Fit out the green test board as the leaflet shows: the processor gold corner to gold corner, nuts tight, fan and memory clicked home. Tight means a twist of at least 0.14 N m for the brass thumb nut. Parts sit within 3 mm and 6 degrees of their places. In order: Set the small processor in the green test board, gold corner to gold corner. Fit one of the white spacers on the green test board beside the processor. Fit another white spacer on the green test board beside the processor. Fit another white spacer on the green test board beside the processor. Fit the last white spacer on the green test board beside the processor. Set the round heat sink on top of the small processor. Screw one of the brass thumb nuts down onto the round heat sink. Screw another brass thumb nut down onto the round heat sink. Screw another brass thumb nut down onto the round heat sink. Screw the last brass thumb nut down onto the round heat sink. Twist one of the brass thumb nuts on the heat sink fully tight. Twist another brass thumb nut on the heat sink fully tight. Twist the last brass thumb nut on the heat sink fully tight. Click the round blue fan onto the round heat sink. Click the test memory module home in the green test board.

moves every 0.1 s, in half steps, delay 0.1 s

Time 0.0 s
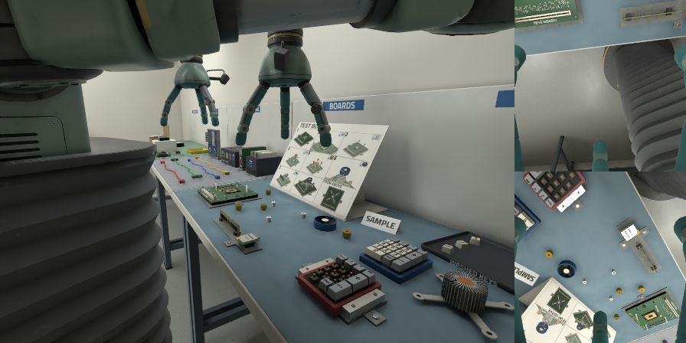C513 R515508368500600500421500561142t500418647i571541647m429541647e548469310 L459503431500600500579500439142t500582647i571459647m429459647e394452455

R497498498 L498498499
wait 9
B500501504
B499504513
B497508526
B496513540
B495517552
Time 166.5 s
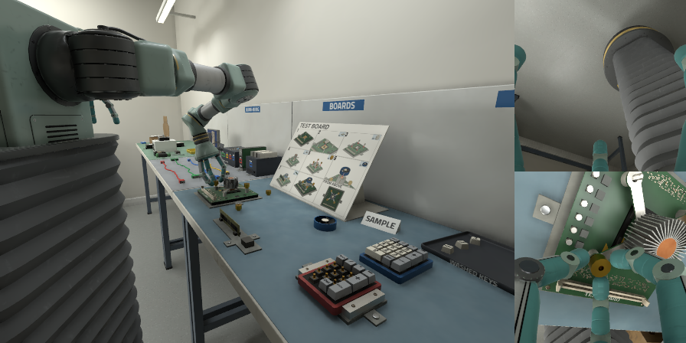C513 R462560483529595492550478416025t500479647i517510646m482511647e490476441 L364503466500600500600500499142t500582647i571459647m429459647e297452446

R499496497453338515500
R499496497453338515500
R499496497454340513500
R499496497454340513500
R499496497454340513500
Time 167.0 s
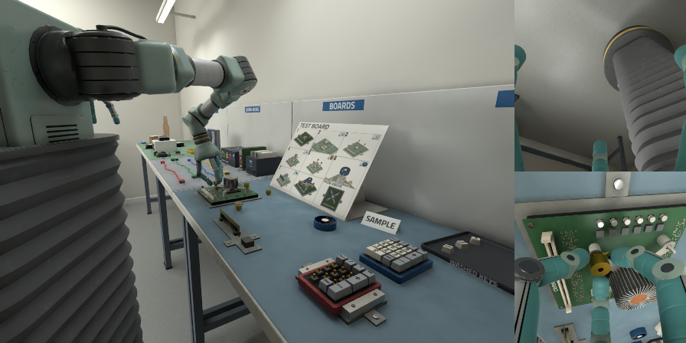C513 R462560483528596493596472510026t500479647i518510647m482511647e488471442 L364503466500600500600500499142t500582647i571459647m429459647e297452446

R499496497452338512500
R501498498452338512500
R501500498452338512500
R501498498454344513500
R499496497465382510500
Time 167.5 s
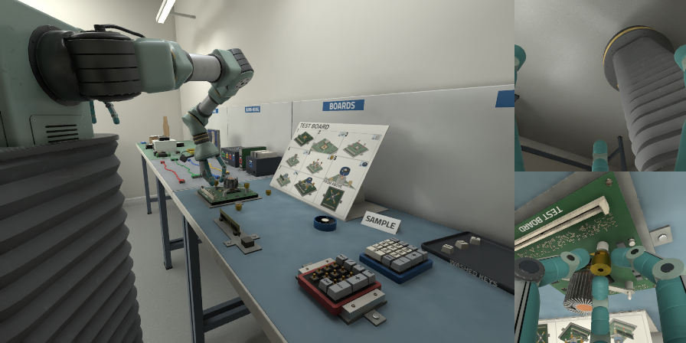C513 R462560483528596493537496593025t500479647i518510647m482511647e486466443 L364503466500600500600500499142t500582647i571459647m429459647e297452446

R499496497478426506500
hold
hold
hold
hold
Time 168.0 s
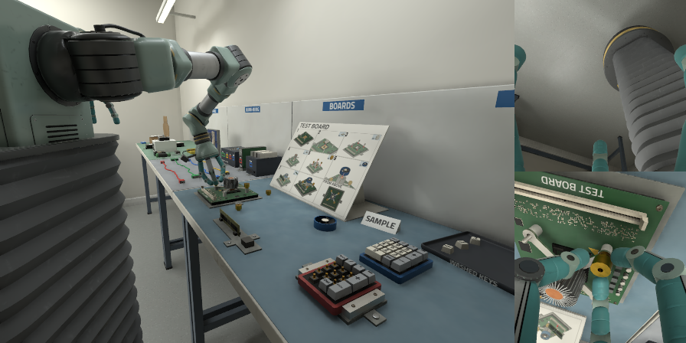C513 R462560483528596492485512598026t500479647i518510647m482511647e485465443 L364503466500600500600500499142t500582647i571459647m429459647e297452446

R498498499t500503500i496498500m503498500
R498500499t500505500i495497500m504497500
Ri495497500m505497500
R499502497503508499500t500505500i499500499m505497500
R499500497514548496500t500502499i496498498m503498498
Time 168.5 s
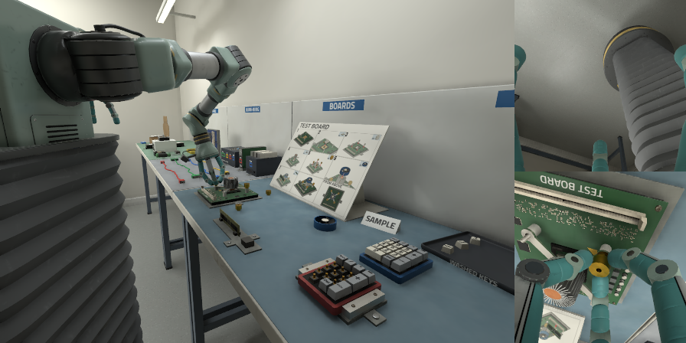C513 R462560484528596493485512598018t500483647i515508648m485509647e484465443 L364503466500600500600500499142t500582647i571459647m429459647e297452446

R499500497527592492500t500505497i492496496m507496496e511526497
R499500497540630490500t500508496i488493494m511493493e515540497
R499500497545650489500t500506497i491496496m508495495
R499498497546658487500m509495495
R499498497546660487500i490495496m510494495
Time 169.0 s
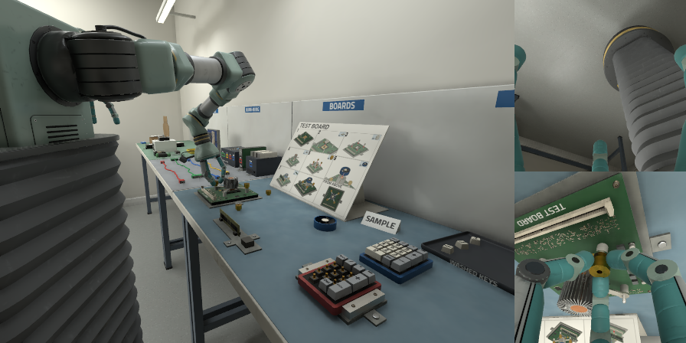C513 R462561483528596493548493587016t500485646i514507646m486509647e487469442 L364503466500600500600500499142t500582647i571459647m429459647e297452446

R498498499547662485500i491496496m508494495
R501498498547656485500i490495495m508491495e508536498
R500498500541630488500i490496495m507492495
R501498498532600492500t500504499m508492495
R501498498524574495500t500505498i489495494m509493494
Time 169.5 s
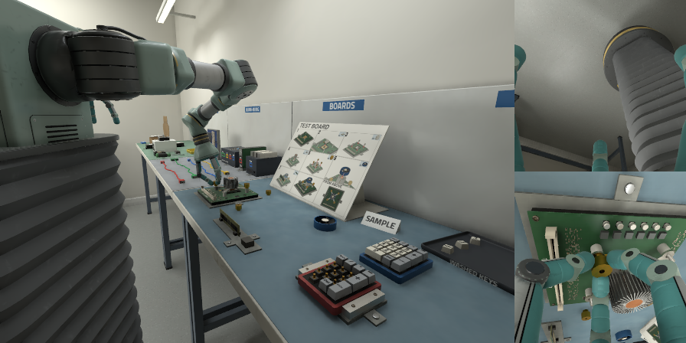C513 R462561483529596492596472505016t500485645i514508647m486508647e489474441 L364503466500600500600500499142t500582647i571459647m429459647e297452446

R501498498519562495500i488494494m511493494
R501498498517556494500t500506497i488494493
R501498498517560494500
R501498498523582492500t500506498
R501498498533610491500
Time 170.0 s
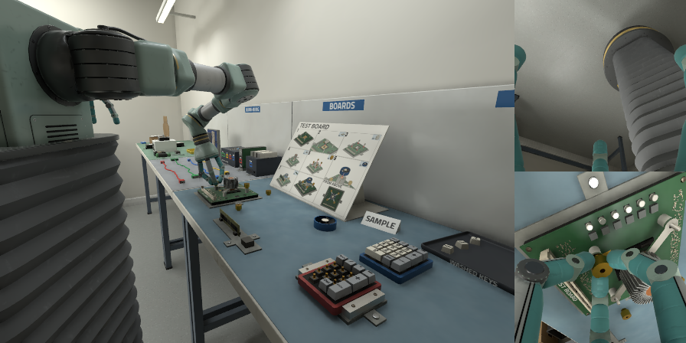C513 R462561483529596492588471462015t500485645i514508647m486508646e490477441 L364503466500600500600500499142t500582647i571459647m429459647e297452446

R501498498541636488500e500520500
R501498498544650486500
R501498498547658485500
R501498498547660485500i486494493m509495496
R501498498547662485500
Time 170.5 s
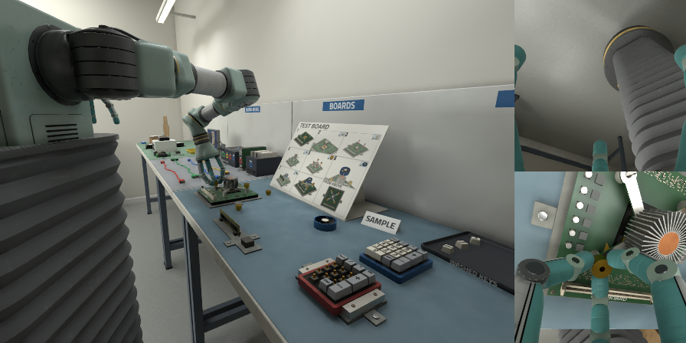C513 R462561483529595492521485403015t500484646i515507647m487507645e491480440 L364503466500600500600500499142t500582647i571459647m429459647e297452446

R501498498547662485500
R501498498547662485500
R501498498547662485500
R502498497547660485500
R502498497547660485500
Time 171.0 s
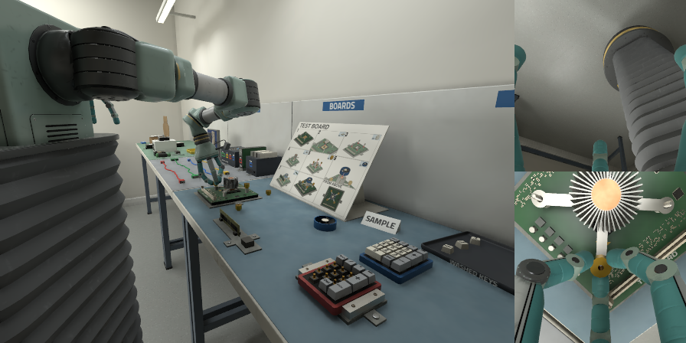C513 R462560484528596491426515434015t500484646i515507647m488508645e492486439 L364503466500600500600500499142t500582647i571459647m429459647e297452446

R500498496549660486500
R499500497549662486500
R499500497549662486500
R499500497546662487500
R499498497546662487500t500509495i488496494m509496496
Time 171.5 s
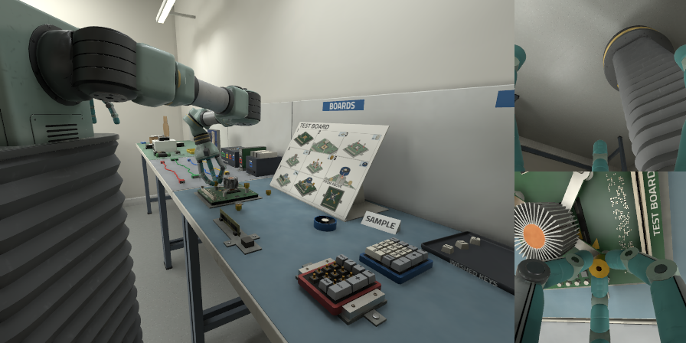C513 R462560484527596492411528537015t500483647i514506646m486507646e493494437 L364503466500600500600500499142t500582647i571459647m429459647e297452446

R499500497546656487500
R499500497535618490500
R499500497523572492500
Rt500508496i490496496m511494494
R499498497504512497500
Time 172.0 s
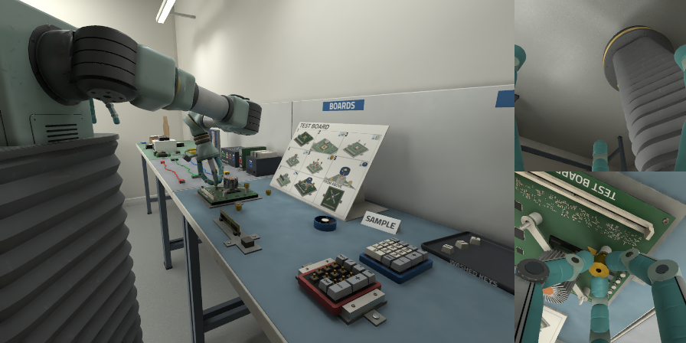C513 R462560483527596493469516594015t500484646i513507645m485508647e493500435 L364503466500600500600500499142t500582647i571459647m429459647e297452446

hold
hold
R499496497t500507497i492497497m509495495
R499494497497492501500t500502499i497499499m504498498
R501494498486452504500t500499500i501500500m499500500
R500494500473406508500t500498500i502501500m498501500e500458512
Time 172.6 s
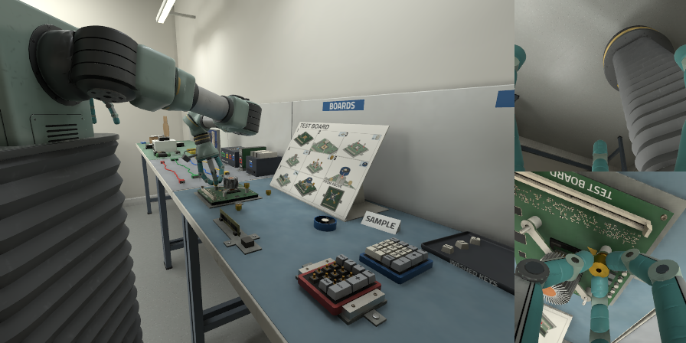C513 R462560483527596492472515595016t500484646i513508645m485508647e493501435 L364503466500600500600500499142t500582647i571459647m429459647e297452446

R501494498463368509500t500497500i502501500m498501500
R499496497456350512500
R499496497454344513500m499501500
R499496497454342513500t500501500
R498496499454340513500t500501500i501500500m499501500
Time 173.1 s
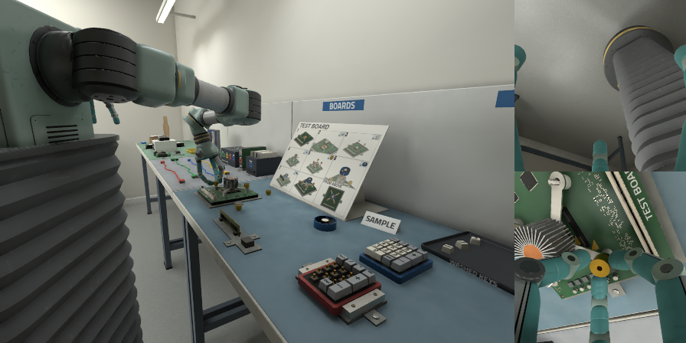C513 R462560483527596492415528545022t500480646i515509645m483509647e493493437 L364503466500600500600500499142t500582647i571459647m429459647e297452446

R498496499454340513500t500499500
R498496499452338512500t500499500
R499498497452338512500i501501501
R499498497452338512500i501501501
R499496497454340513500i501501501
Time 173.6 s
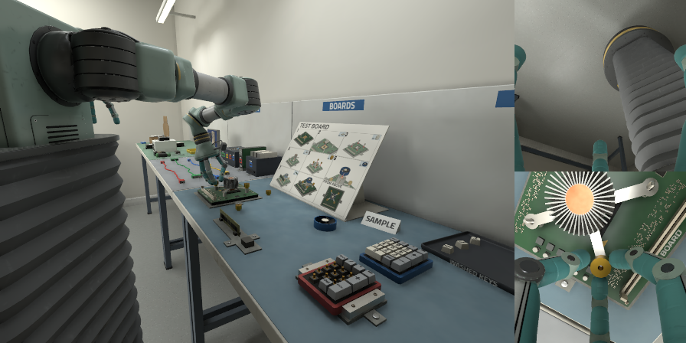C513 R462560484528596491421518441024t500480646i516509646m482510647e492485439 L364503466500600500600500499142t500582647i571459647m429459647e297452446

R499496497453340515500t500499500
R499496497453340515500i501500500
R499496497454342513500
R499496497454344513500
R499498497455344511500
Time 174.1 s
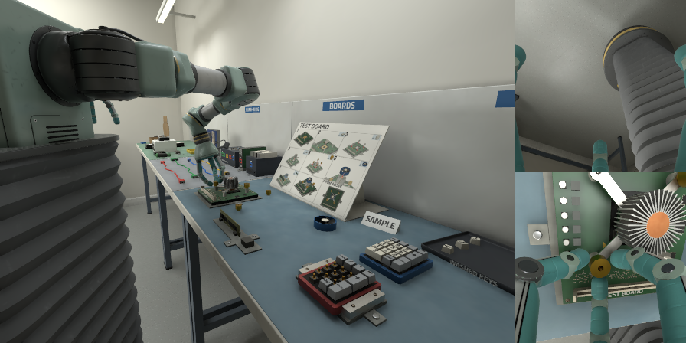C513 R462560484529595492512488402025t500479646i517511646m482510647e491478440 L364503466500600500600500499142t500582647i571459647m429459647e297452446

R499498497454342513500i502500501
R499498497454340513500
R499496497453338515500
R499496497454338513500
R499496497452338512500
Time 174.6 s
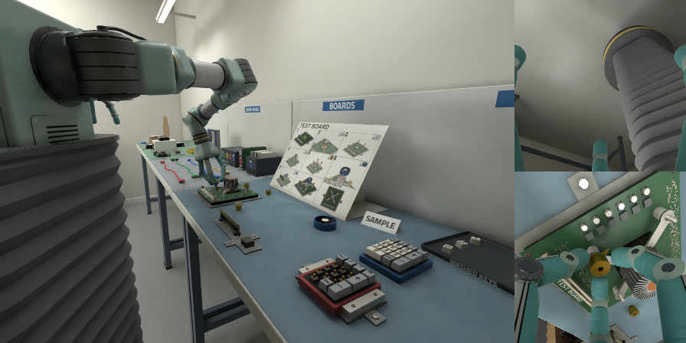C513 R462560484529595493589470467026t500479646i519510647m482510647e489473441 L364503466500600500600500499142t500582647i571459647m429459647e297452446

R499498497452340512500e487488507
R498498499452340512500
R499498497451340514500
R498496499453338515500m500501500
R501498498453338515500m500503500
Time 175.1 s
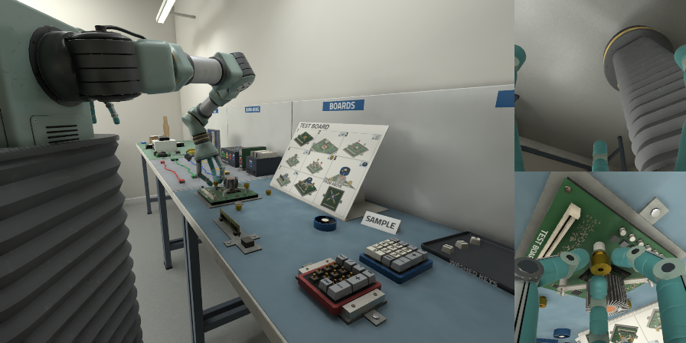C513 R462560484528596493571484568025t500479646i519510647m482508647e487469442 L364503466500600500600500499142t500582647i571459647m429459647e297452446

R501498498454344513500
R501496498465382510500m500501500
R499496497478428506500
hold
R499498497497488501500
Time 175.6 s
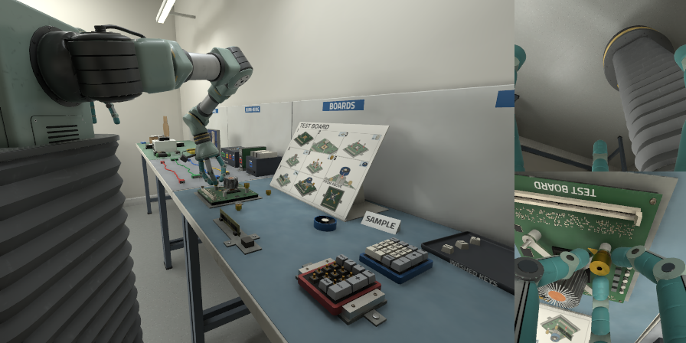C513 R462560484527596492491510599026t500479646i519510647m482511647e485465443 L364503466500600500600500499142t500582647i571459647m429459647e297452446

hold
hold
hold
hold
R499498497t500504501i495498500m504497500
R499500497
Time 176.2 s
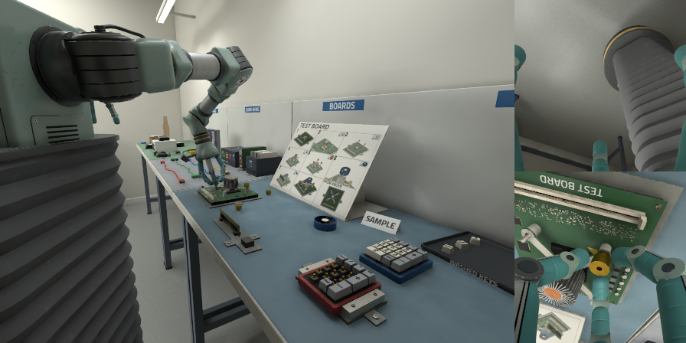C513 R462560484527596493485512598026t500479646i519510647m482511647e485465443 L364503466500600500600500499142t500582647i571459647m429459647e297452446

Rt500504501i495497500m505497500
R499502497503508499500t500506500i495497500m505497500
R499502497514546496500t500503498i496498498m503498498
R499502497527592492500t500508496i491495495m509495495
R499502497538630489500t500512493i485492491m514492491
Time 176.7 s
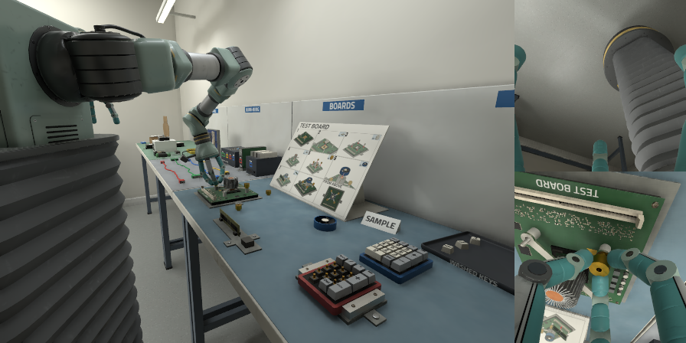C513 R462560484528596493495509599017t500483647i514508647m486508647e485466443 L364503466500600500600500499142t500582647i571459647m429459647e297452446

R499500497544650488500t500513494i484492491m515491491
R499498497546658487500t500512494
R499498497549660486500t500511495
R499498497549662486500t500509496i487493493m512492493
R501498498547656485500t500509496i485493492m513489492
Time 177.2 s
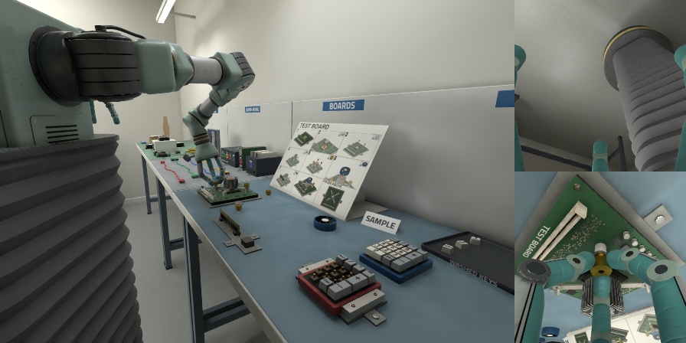C513 R462561483528596493579482559015t500485646i514508647m487510647e487469442 L364503466500600500600500499142t500582647i571459647m429459647e297452446

R501498498538630489500t500508497i486493492m512490492
R501498498530600491500t500506498i487494493m511491493
R501498498523574492500t500507497i485493491m512491492
R501498498520562493500t500508496i483492490m513490491
R501498498517556494500t500509496i482492490m514490491
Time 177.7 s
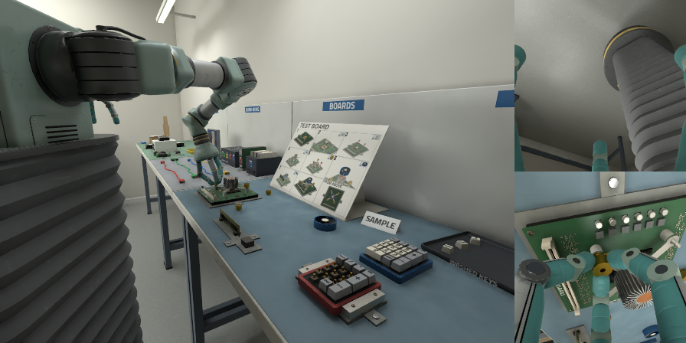C513 R462561483528596492594471485015t500486645i515508647m487508646e489472441 L364503466500600500600500499142t500582647i571459647m429459647e297452446

R501498498517560494500
R501498498525584491500m513490492
R501498498534614489500
R501498498542640487500
R501498498546654487500i481492489
